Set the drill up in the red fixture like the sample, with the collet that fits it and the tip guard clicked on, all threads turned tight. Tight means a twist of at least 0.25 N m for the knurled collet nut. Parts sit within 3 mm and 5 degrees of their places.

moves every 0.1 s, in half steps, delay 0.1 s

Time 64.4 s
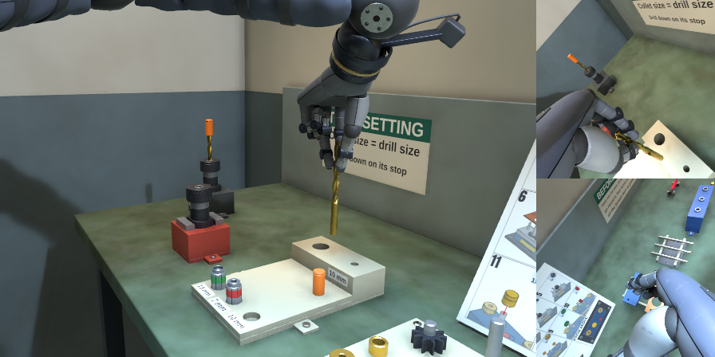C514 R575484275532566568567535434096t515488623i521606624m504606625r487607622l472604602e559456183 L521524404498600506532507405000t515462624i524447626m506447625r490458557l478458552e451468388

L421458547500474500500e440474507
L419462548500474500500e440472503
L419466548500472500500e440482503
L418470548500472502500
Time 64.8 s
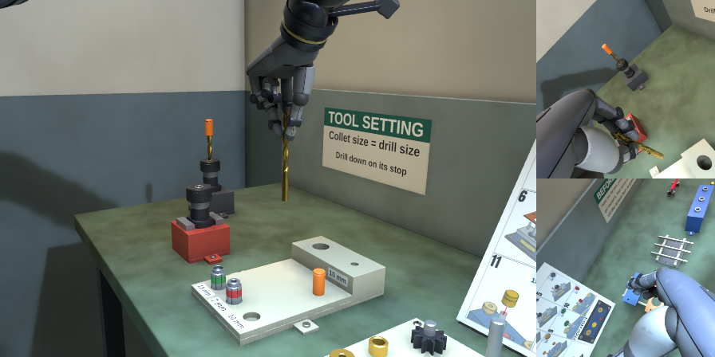C514 R575484275532566568567535434096t515488623i521606624m504606625r487607622l472604602e559456183 L505517413497600506548506412000t515462624i524447625m506447625r490457556l478458551e440464389

L416472549500474502500
L416478551500474500500
L418482550500474500500
L421488547500474502500
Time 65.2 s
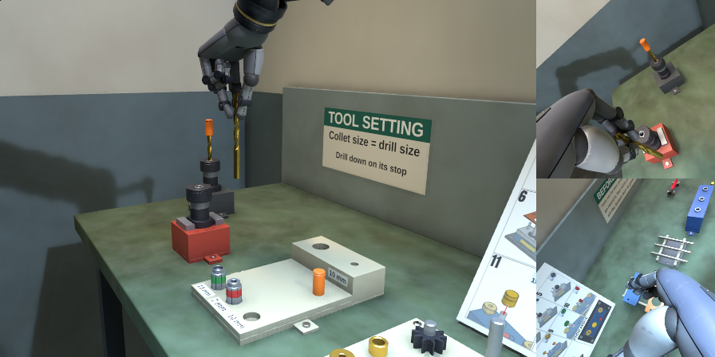C514 R575484275532566568567535434096t515488623i521606624m504606625r487607622l472604602e559456183 L487511424496600505565506424000t515462624i524447625m506447625r490457556l478458551e427464391

L434498539500478502500e461508499
L449508530500484500500e467506498
L469516518500490500500
L487520507502494502500
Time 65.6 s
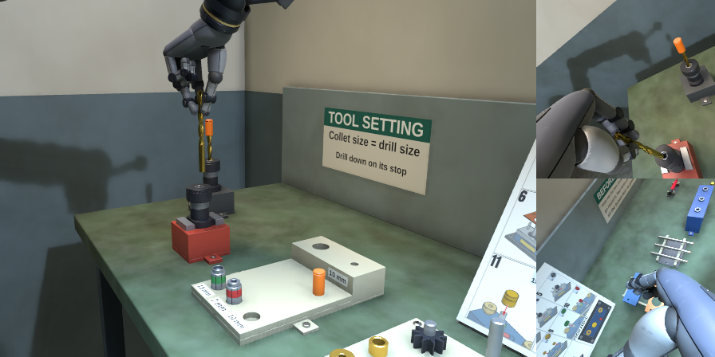C514 R575484275532566568567535434096t515488623i521606624m504606625r487607622l472604602e559456183 L474512431496600504575506434000t515462624i524447625m506447625r490457556l478458551e418467391

L496514501502496502500t500494498i499503499m500502499
Lr500500501l500500501
hold
Lm500503499r500500502
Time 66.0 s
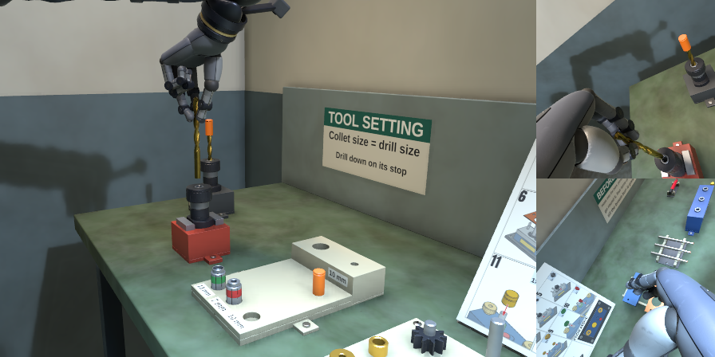C514 R575484275532566568567535434096t515488623i521606624m504606625r487607622l472604602e559456183 L473514432495600504577507436001t515462624i524447625m506446625r490457557l478458552e417468391

L500500500
L502504500
L502506500
L502508498
